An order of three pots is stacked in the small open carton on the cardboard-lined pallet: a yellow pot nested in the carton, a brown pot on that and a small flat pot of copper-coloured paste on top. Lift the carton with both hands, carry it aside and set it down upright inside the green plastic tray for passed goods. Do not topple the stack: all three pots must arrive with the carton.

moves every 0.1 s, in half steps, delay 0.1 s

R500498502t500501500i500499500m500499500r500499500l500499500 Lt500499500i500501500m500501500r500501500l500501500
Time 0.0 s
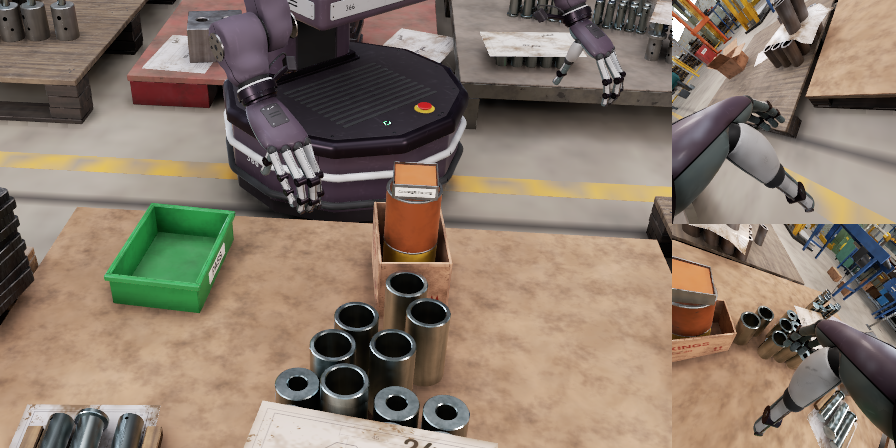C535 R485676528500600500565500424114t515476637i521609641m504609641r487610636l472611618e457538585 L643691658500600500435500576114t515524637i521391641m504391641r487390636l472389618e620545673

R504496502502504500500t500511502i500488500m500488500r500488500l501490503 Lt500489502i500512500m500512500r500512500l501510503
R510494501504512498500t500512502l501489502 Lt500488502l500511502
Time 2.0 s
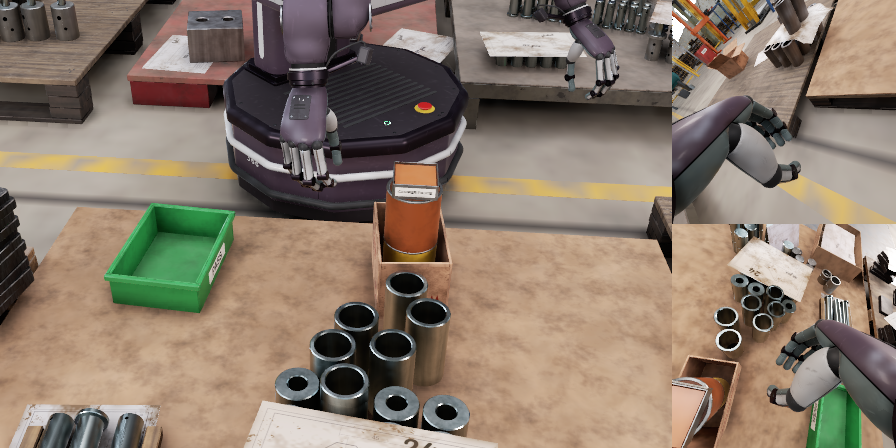C535 R503670531528593524470533411033t515518640i521566640m504567640r488567636l473570621e501532588 L643691658500600500435500576033t515482640i521434640m504434641r488433636l472430621e620545673

R514498505518546495500
R514500503516546495500
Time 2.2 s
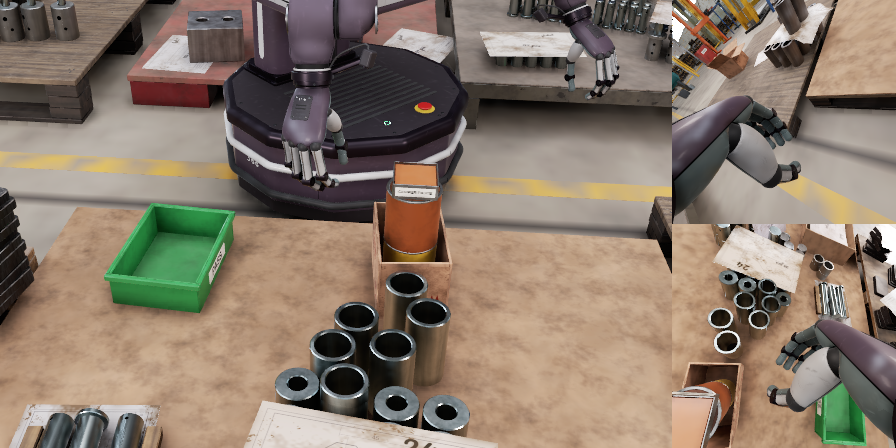C535 R505669531532591525461537415034t515518640i521566640m504567640r488567636l473570621e506533588 L643691658500600500435500576034t515482640i521434640m504433641r488433636l472430621e620545673

R512500503516546495500
R512502503518546495500
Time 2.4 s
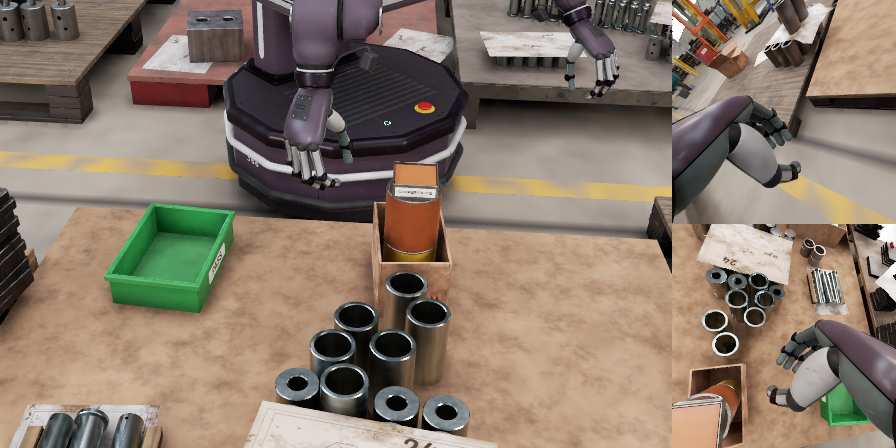C535 R506669531537590525451541423034t515518640i521566640m504567640r488567636l473570621e510534589 L643691658500600500435500576034t515482640i521434640m504433641r488433636l472430621e620545673

R510502503518546495500
R508502503518546495500
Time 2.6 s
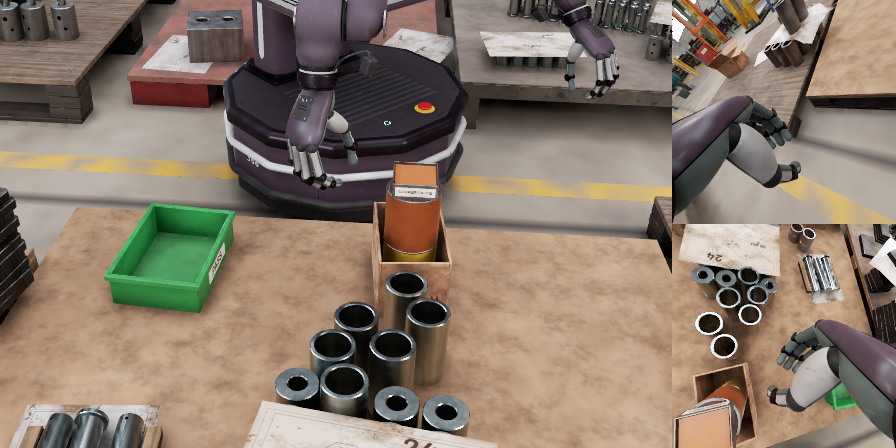C535 R507670531541588523442545432034t515518640i521566640m504567640r488567636l473570621e514536589 L643691658500600500435500576034t515482640i521434640m504433641r488433636l472430621e620545673

R506502504518546497500
R506500504518546495500
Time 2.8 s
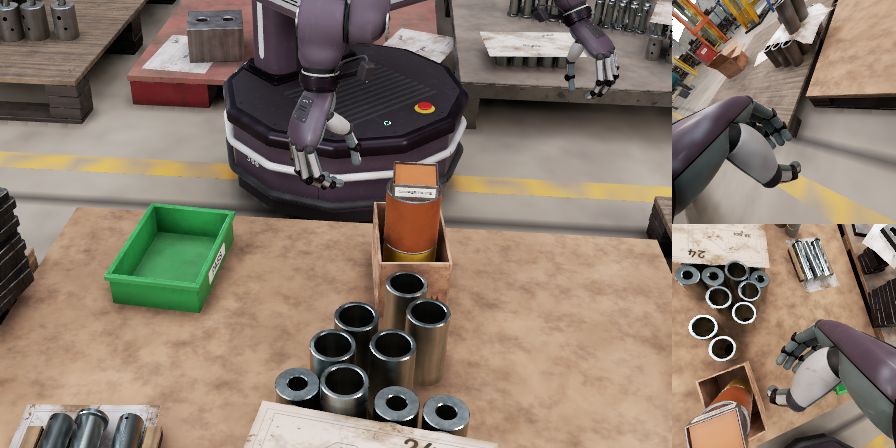C535 R508670531546586522435549443034t515518640i521566640m504567640r488567636l473570621e517538589 L643691658500600500435500576034t515482640i521434640m504433641r488433636l472430621e620545673

R504502504518546495500
R504502504516546495500
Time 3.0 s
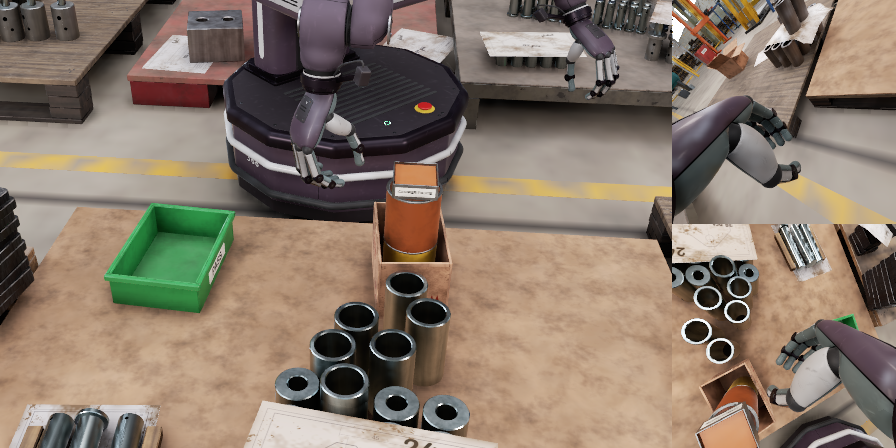C535 R509670531550584520429553454034t515518640i521566640m504567640r488567636l473570621e519539589 L643691658500600500435500576034t515482640i521434640m504433641r488433636l472430621e620545673

R502502504518546495500
R502500504518546495500
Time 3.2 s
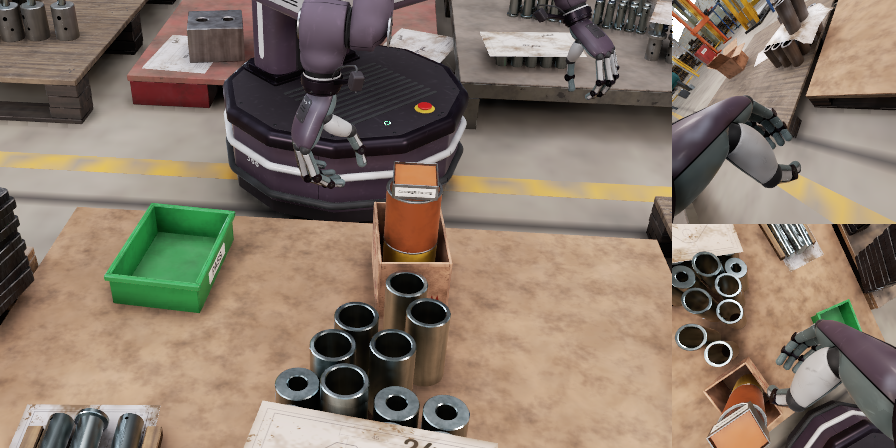C535 R510670531554582516423557469034t515518640i521566640m504567640r488567636l473570621e520541589 L643691658500600500435500576034t515482640i521434640m504433641r488433636l472430621e620545673

R500500504516544495500
R500500502514540497500
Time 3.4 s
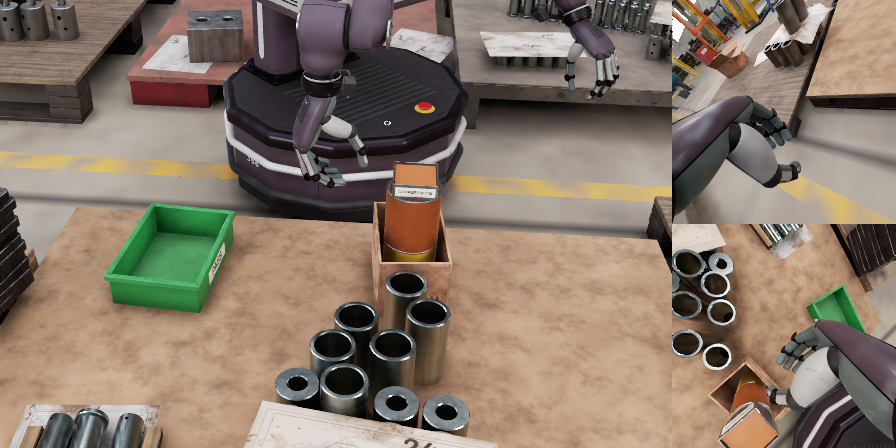C535 R510670532558581513421559482034t515518640i521566640m504567640r488567636l473570621e521542589 L643691658500600500435500576034t515482640i521434640m504433641r488433636l472430621e620545673

R498500502512532497500
R500498502510524497500
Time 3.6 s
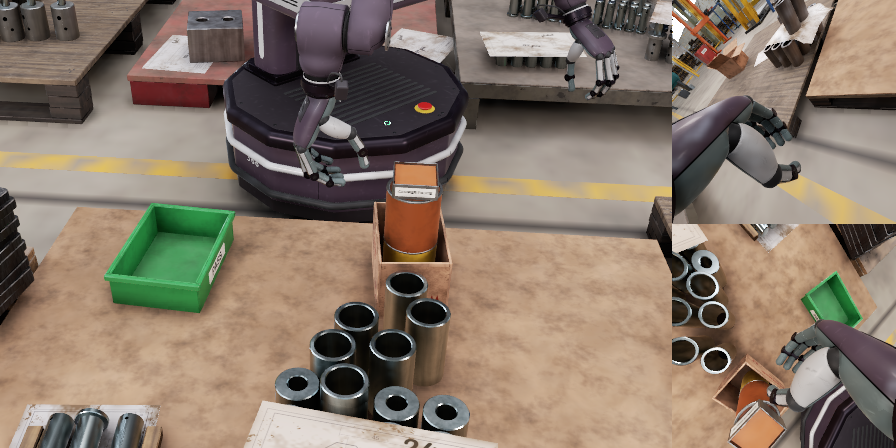C535 R510670531560580509421560494034t515518640i521566640m504567640r488567636l473570621e521543588 L643691658500600500435500576034t515482640i521434640m504433641r488433636l472430621e620545673

R500498502506516498500
hold
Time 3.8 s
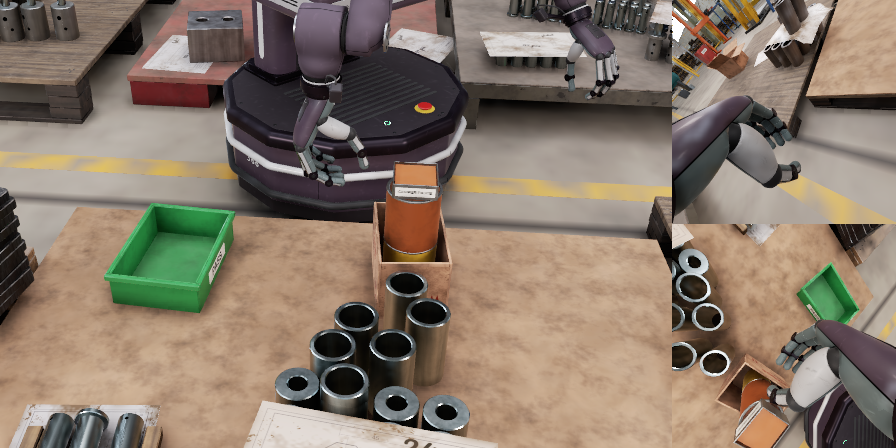C535 R510670531561579507421561501034t515518640i521566640m504567640r488567636l473570621e521544588 L643691658500600500435500576034t515482640i521434640m504433641r488433636l472430621e620545673

hold
hold
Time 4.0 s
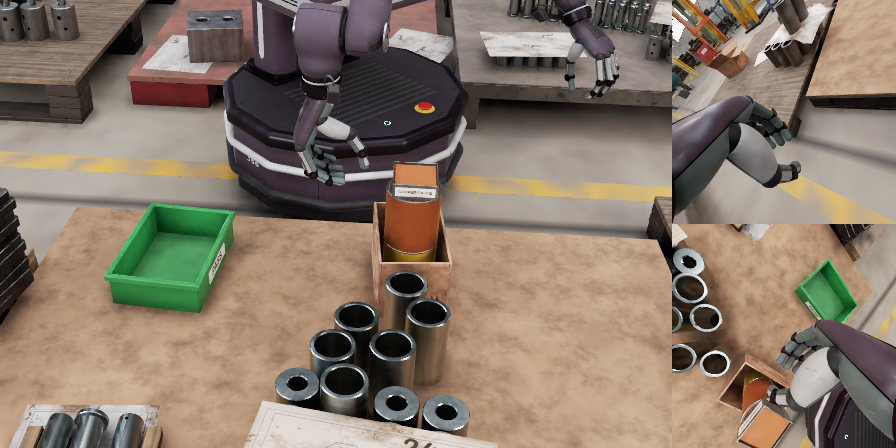C535 R511670531561579506421561503034t515518640i521566640m504567640r488567636l473570621e521544588 L643691658500600500435500576034t515482640i521434640m504433641r488433636l472430621e620545673

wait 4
R498496502
hold
hold
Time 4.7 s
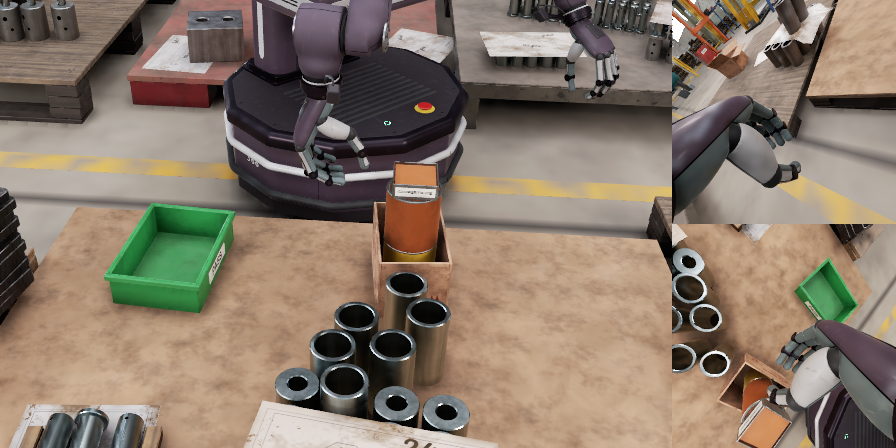C535 R511670532561579506421561503034t515518640i521566640m504567640r488567636l473570621e521544588 L643691658500600500435500576034t515482640i521434640m504433641r488433636l472430621e620545673

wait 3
L500500494
L503502486498496498500e500506494
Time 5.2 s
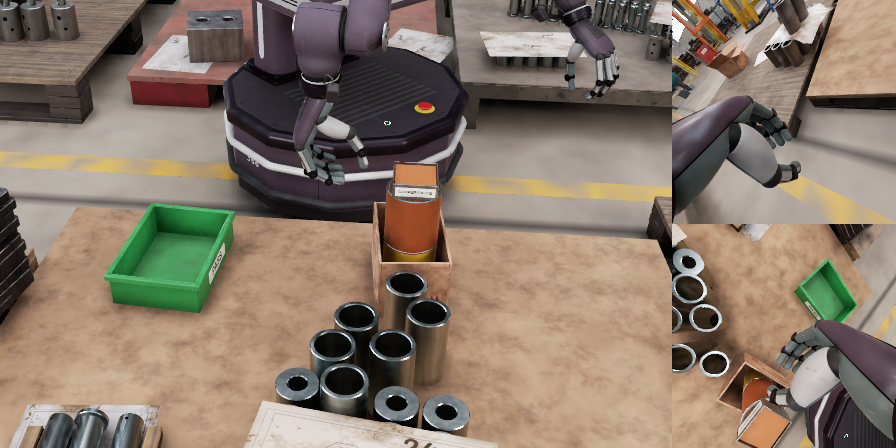C535 R510670532561579506421561503034t515518640i521566640m504567640r488567636l473570621e521544588 L643691658500600500435500576034t515482640i521434640m504433641r488433636l472430621e620545673

L504502476498494496500e500508494
L507504465498492494500e502510494
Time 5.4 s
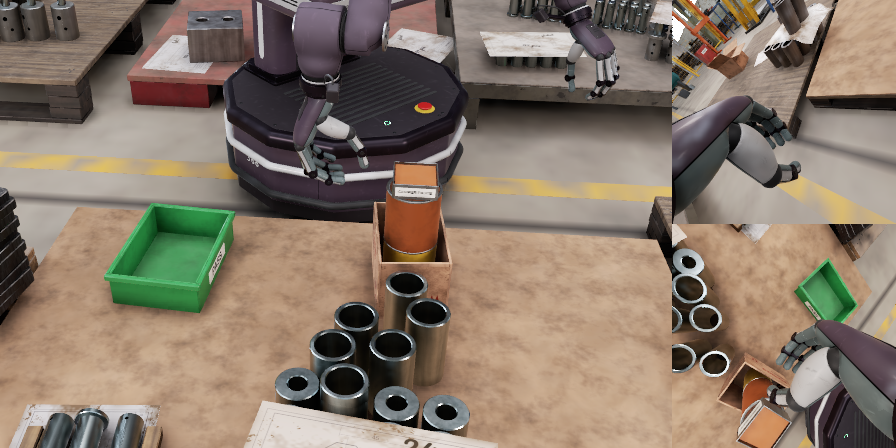C535 R510670532561579506421561503034t515518640i521566640m504567640r488567636l473570621e521544588 L643691658500600500435500576034t515482640i521434640m504433641r488433636l472430621e620545672

L506506453497488492500e501514490
L503508442495486492500e499516484
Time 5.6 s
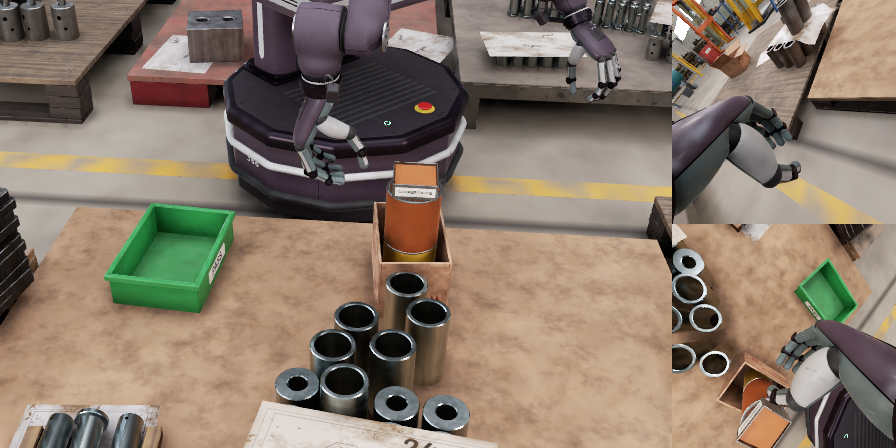C535 R510670532561579506421561503034t515518640i521566640m504567640r488567636l473570621e521544588 L643691656501600499433501575034t515482640i521434640m504433641r488433636l472430621e620546672

L500508430496482494500e499520482
L492508422494480496500e496520480
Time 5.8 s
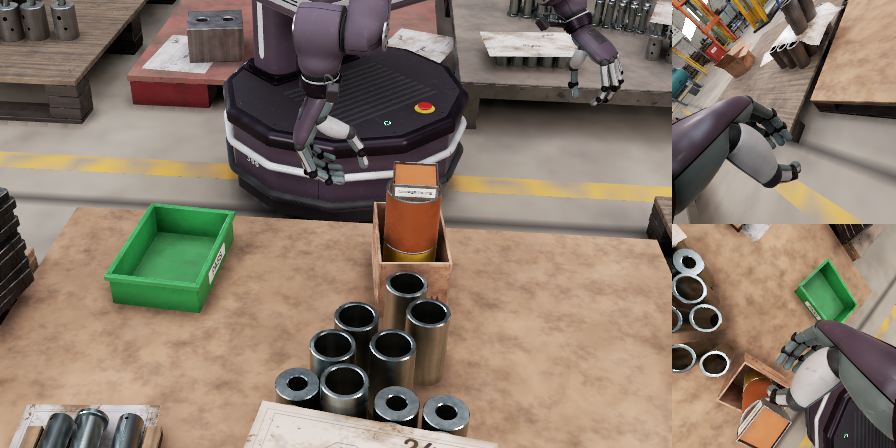C535 R510670532561579506421561503034t515518640i521566640m504567640r488567636l473570621e521544588 L644692652503600499431503572034t515482640i521434640m504433641r488433636l472430621e620547671

L481510413494476498500e496524478
L469510406494474502500e496526478
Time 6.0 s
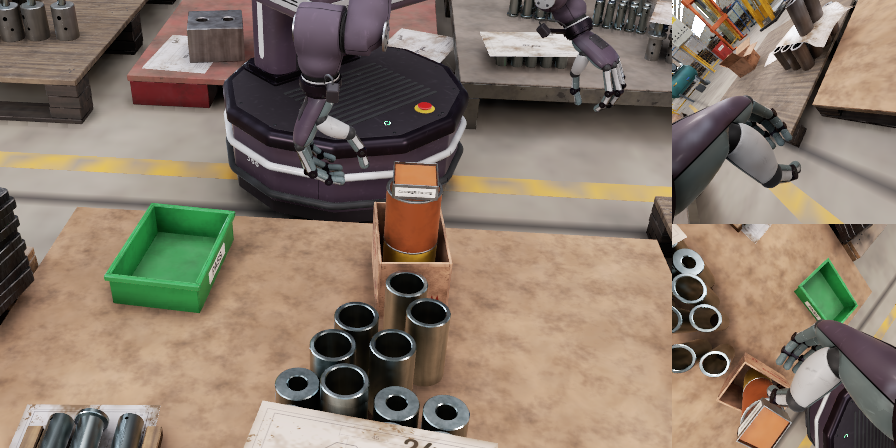C535 R510670532561579506421561503034t515518640i521566640m504567640r488567636l473570621e521544588 L644693645505600497427506568034t515482640i521434640m504433641r488433636l472430621e620549669

L456510399494470506500e496526478
L440508394495468510500e496528478
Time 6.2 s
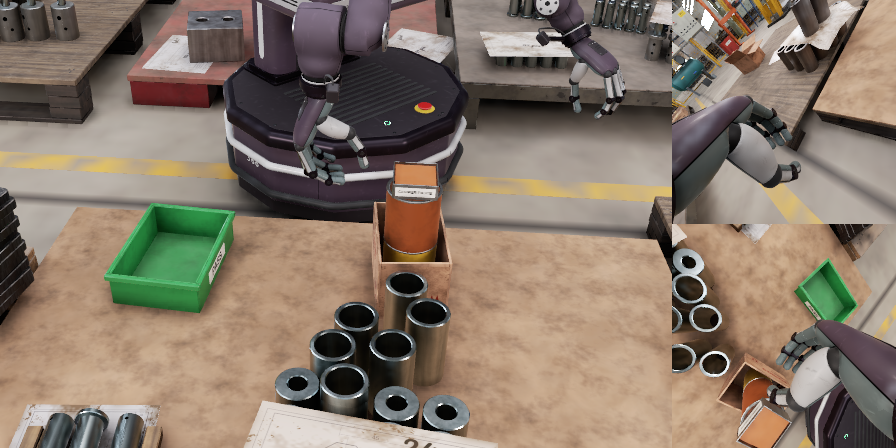C535 R510670532561579506421561503034t515518640i521566640m504567640r488567636l473570621e521544588 L642694637505600496422507562034t515482640i521434640m504433641r488433636l472430621e619551668

L425504388495468516500e494528476
L409500385496468522500e494528476
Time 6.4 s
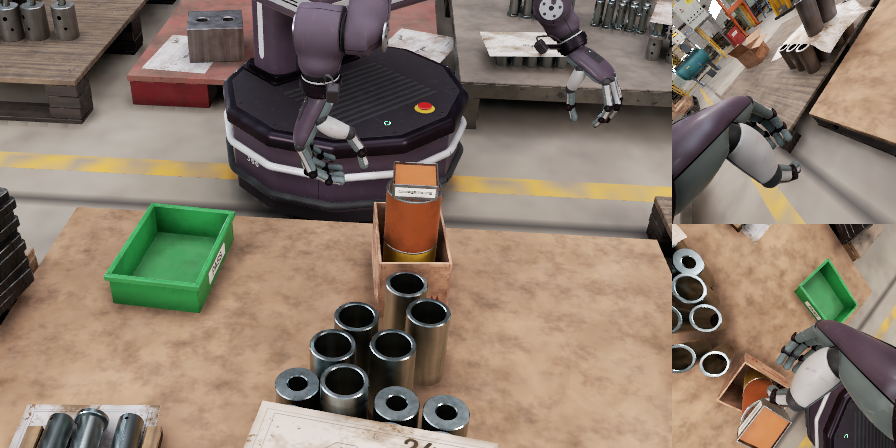C535 R510670532561579506421561503034t515518640i521566640m504567640r488567636l473570621e521544588 L639694631504600495418506557034t515482640i521434640m504433641r488433636l472430621e619553666

L394494380494468531500e494528478
L380486379495468535500e494530478
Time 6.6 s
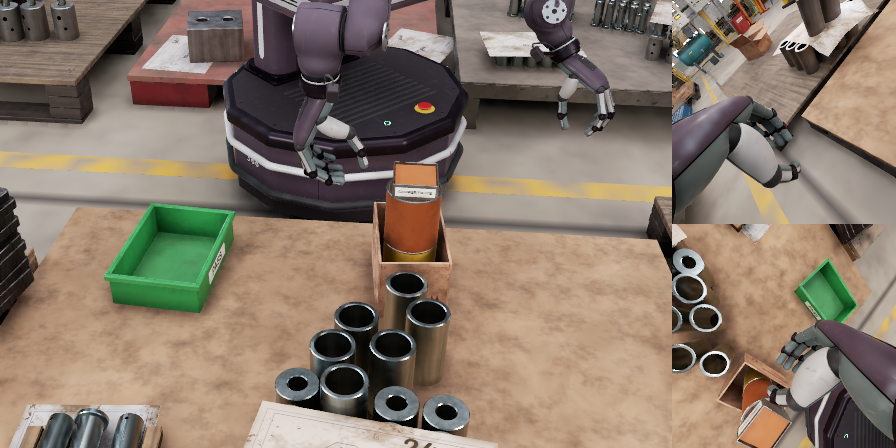C535 R510670532561579506421561503034t515518640i521566640m504567640r488567636l473570621e521544588 L630695619499600494412502547034t515482640i521434640m504433641r488433636l472430621e618555664

L370476378493470541500e494528480
L364466378493474545500e495526482
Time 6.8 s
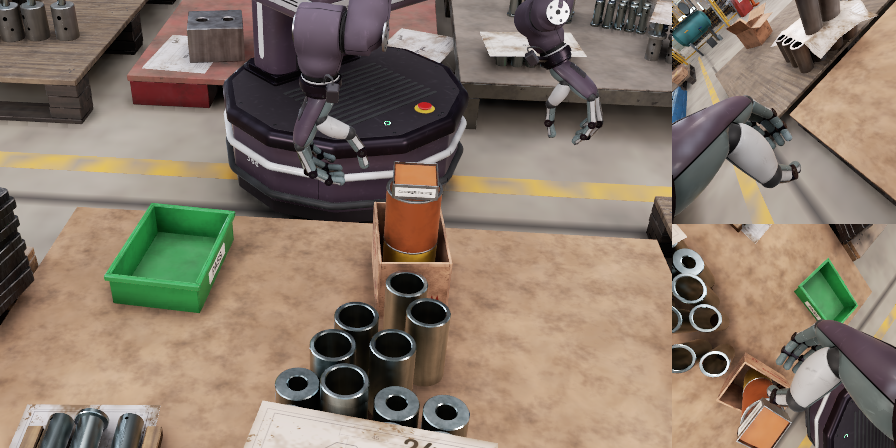C535 R510670532561579506421561503034t515518640i521566640m504567640r488567636l473570621e521544588 L621694610491599492408495538034t515482640i521434640m504433641r488433636l472430621e618557662

L364454380494476547500e495524484
L368446384492478547500e497524486
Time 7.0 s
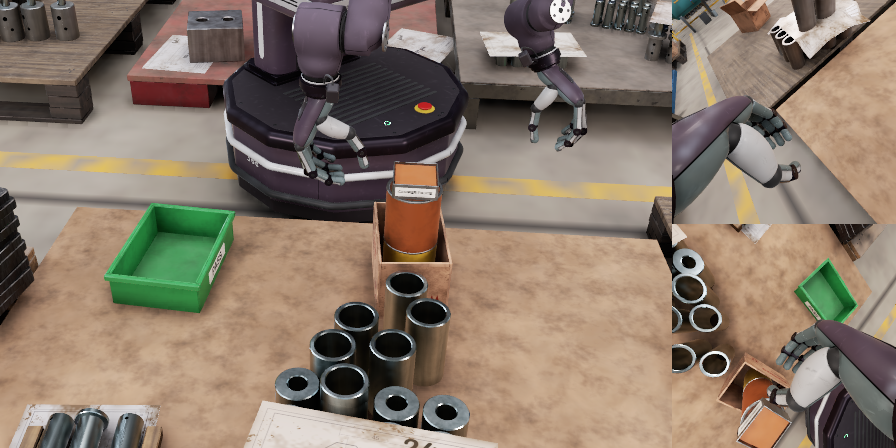C535 R510670532561579506421561503034t515518640i521566640m504567640r488567636l473570621e521544588 L609692600480597489406484531034t515482640i521434640m504433641r488433636l472430621e617559661

L375436389492482547500e497522488
L386432399491484545500e497522488
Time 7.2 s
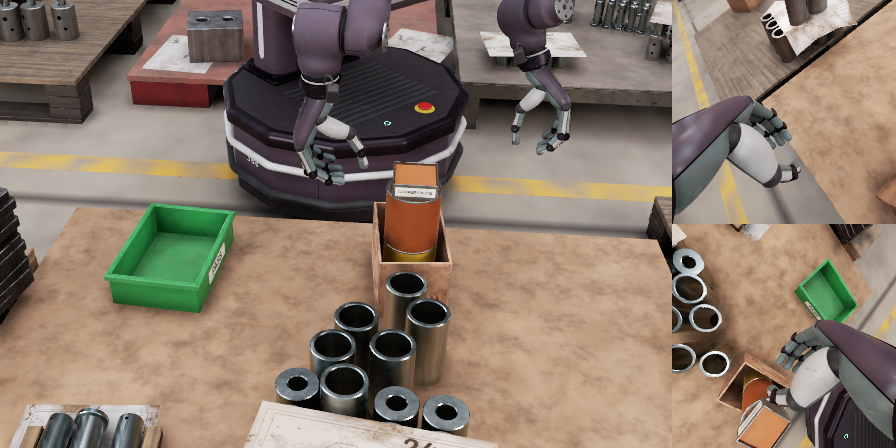C535 R510670532561579506421561503034t515518640i521566640m504567640r488567636l473570621e521544588 L597688590469594486407473525034t515482640i521434640m504433641r488433636l472430621e616561659

L399430410491488543500e499520492
L414432423491490539500e502520494
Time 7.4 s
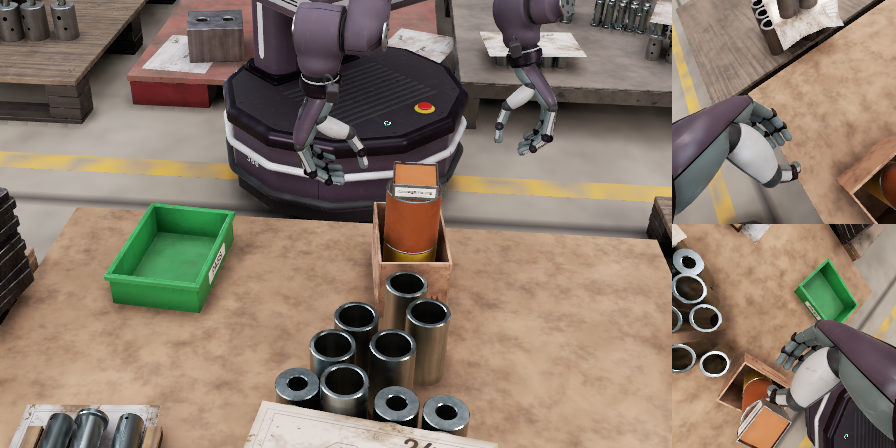C535 R510670532561579506421561503034t515518640i521566640m504567640r488567636l473570621e521544588 L587683581458589483410462521034t515482640i521434640m504433641r488433636l472430621e616563658

L429438435493492533500e500516494
L446448448494492527500e500512496
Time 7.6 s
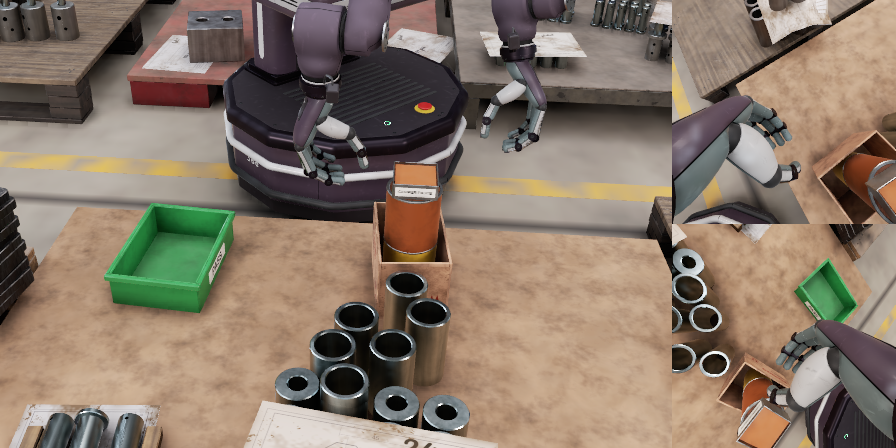C535 R510670532561579506421561503034t515518640i521566640m504567640r488567636l473570621e521544588 L578677574449583479414452520034t515482640i521434640m504433641r488433636l472430621e616564657

L461460463495494518500e500510496
L476474478497496512500e500506498
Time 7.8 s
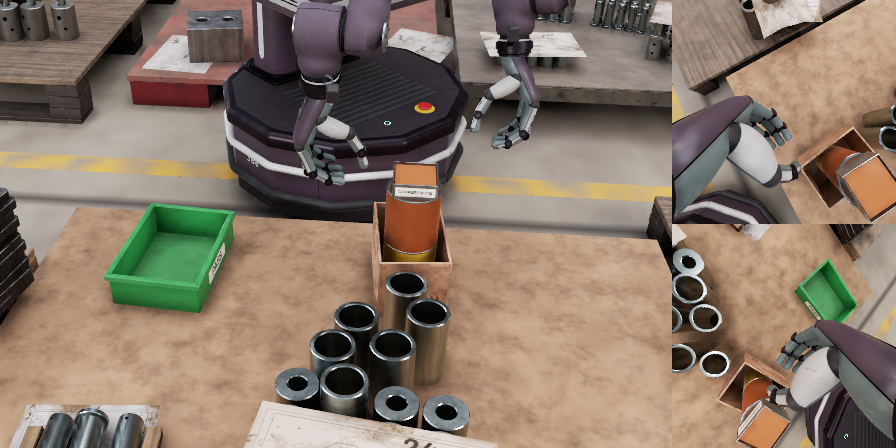C535 R510670532561579507421561503034t515518640i521566640m504567640r488567636l473570621e521544588 L573672570443579477418446518034t515482640i521434640m504433641r488433636l472430621e616565657

hold
hold
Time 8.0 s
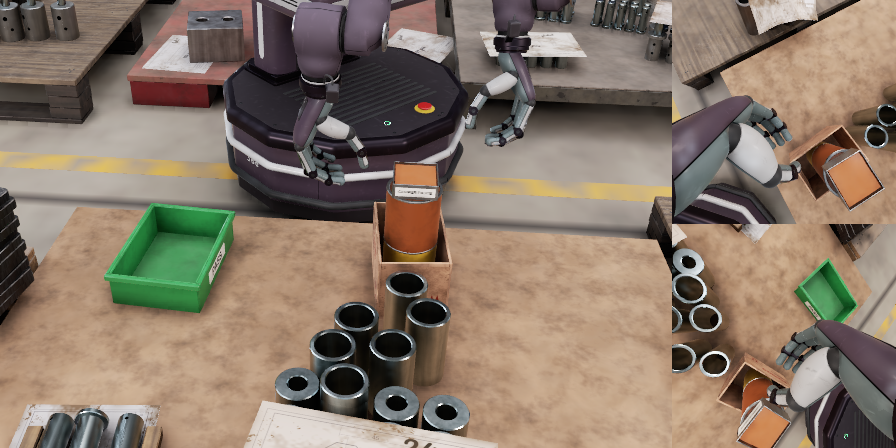C535 R510670532561579506421561503034t515518640i521566640m504567640r488567636l473570621e521544588 L570669567440576475420442518034t515482640i521434640m504433641r488433636l472430621e615565657

hold
hold
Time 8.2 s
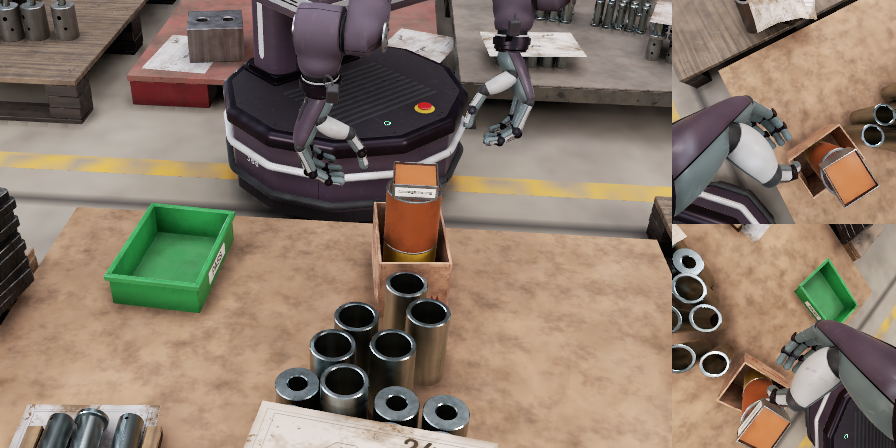C535 R510670532561579507421561503034t515518640i521566640m504567640r488567636l473570621e521544588 L570669567439575475421442518034t515482640i521434640m504433641r488433636l472430621e615565657

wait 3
L500496502
hold
hold
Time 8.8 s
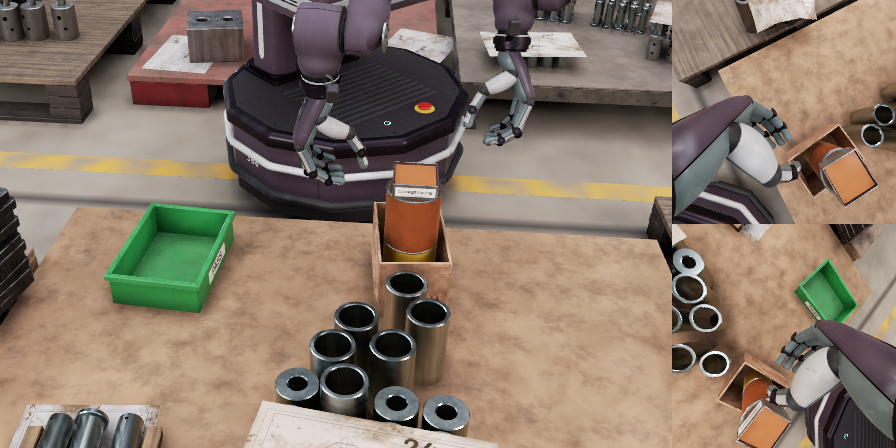C535 R510670532561579507421561503034t515518640i521566640m504567640r488567636l473570621e521544588 L570669567439575475421442518034t515482640i521434640m504433641r488433636l472430621e615565657

hold
hold
R500504502 L498504502
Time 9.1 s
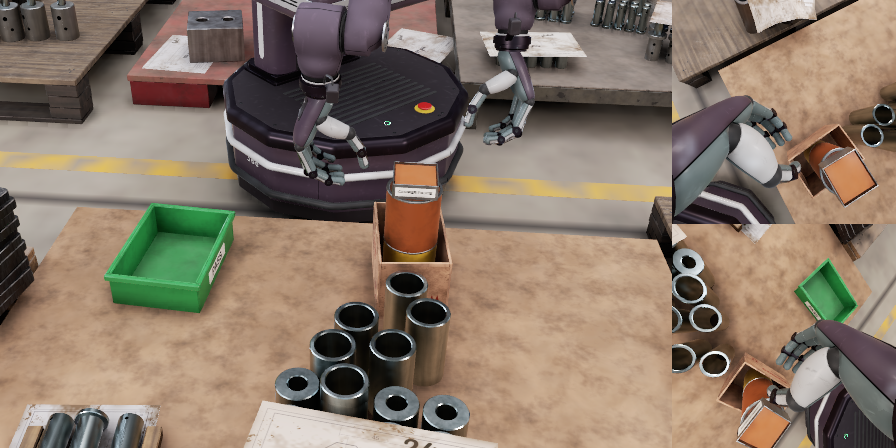C535 R510670532561579507421561503034t515518640i521566640m504567640r488567636l473570621e521544588 L570669567439575475421442518034t515482640i521434640m504433641r488433636l472430621e615565657

R500514502e500518498 L498514502e502518500
R500530502e500534498 L500530502e502536500
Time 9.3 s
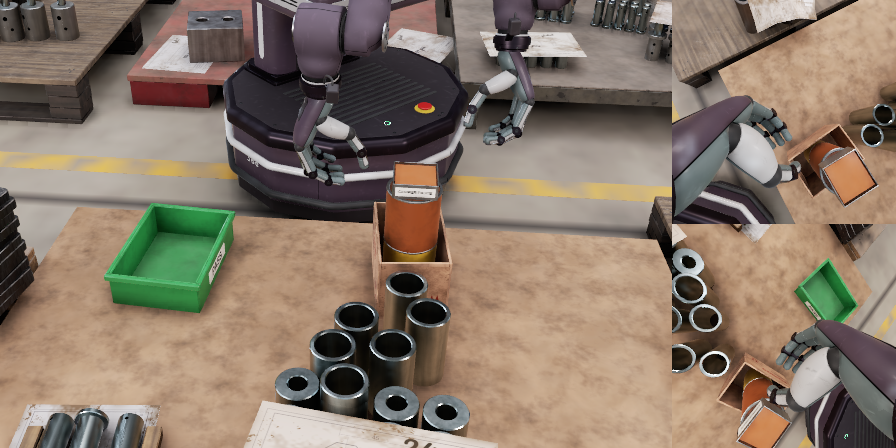C535 R510670532561579506421561503034t515518640i521566640m504567640r488567636l473570621e521544588 L570669567439575475421442518034t515482640i521434640m504433641r488433636l472430621e615565657

R500546500e502550498 L500548502e502550500
R500558500e502560496 L500558500e500558498
